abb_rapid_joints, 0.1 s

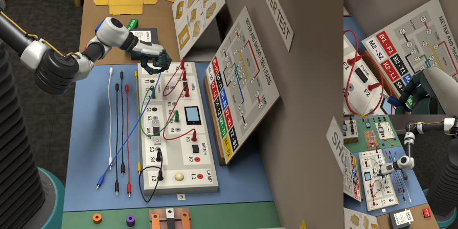R joints -26 69 109 2 -78 78, 345 -605 143, -11 -45 -89, 65 -70 28, 0, tips 18 37 106, 18 57 108, 6 45 63, -11 43 56, -22 42 51. Torso joints 461. Base. Camera -711 -1221 1131, 63 34 -69, 50 -87 3
MoveAbsJ [-26.3,68.5,109.1,1.9,-78.1,77.9], vmax, fine, tool0;
g_MoveTo 0.0;
Set_thumb [18.0,37.4,106.0];
Set_index [18.4,57.3,107.9];
Set_middle [6.2,45.2,62.5];
Set_ring [-10.5,43.2,55.9];
Set_little [-22.4,41.7,50.7];
Set_torso [461.5];
Set_base [0.0,0.0,0.0];

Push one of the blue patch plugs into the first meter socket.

MoveAbsJ [-24.0,67.8,99.4,4.3,-68.4,64.8], vmax, fine, tool0;
Set_thumb [20.6,55.6,94.4];
Set_index [22.2,40.7,96.7];
Set_middle [6.2,45.4,63.3];
Set_ring [-10.3,43.0,56.2];
Set_little [-21.4,41.5,51.5];
Set_base [0.0,0.1,0.0];
